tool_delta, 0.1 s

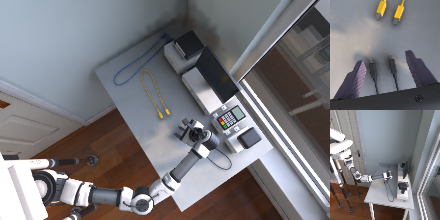R 74 1121 147, -45 83 32, 53 -4 85, 64. Base. Camera 1182, 0 98 21, 100 0 0

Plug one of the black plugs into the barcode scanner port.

R494499505493500496460 B500500500
